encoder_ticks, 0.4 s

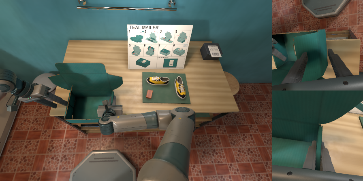R joints 46 34 -98 123 -11 -90 97, 538 -122 38, 79 0 -62, 0 -100 0, 9. L joints 34 38 -39 126 69 -99 66, 463 144 142, -1 -37 -93, -4 93 -37, 60. Torso joints 764. Base. Camera 190 -222 830, 45 -5 -89, -3 -100 4
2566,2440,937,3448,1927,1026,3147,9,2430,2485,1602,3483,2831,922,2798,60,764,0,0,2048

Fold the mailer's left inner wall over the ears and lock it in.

2566,2441,935,3450,1925,1029,3145,0,2598,2411,1363,3422,2756,851,2900,77,763,0,0,2048
